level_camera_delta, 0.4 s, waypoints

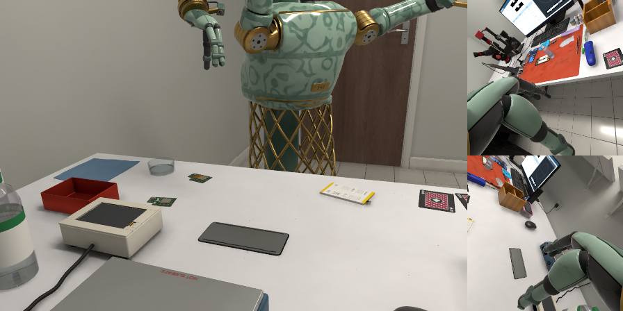R -47 68 771, 5 99 -15, 35 -16 -92, 76, tips 13 -4 105, 18 84 106, 3 86 105. L 613 93 890, 0 100 0, -40 0 92, 81, tips 13 10 103, 18 -89 104, 3 -89 105. Camera 350, -2 33 94, 100 5 0

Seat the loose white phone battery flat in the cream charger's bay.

R535587434461530473503t500497499i500501500m500500500 L499499499500500500500
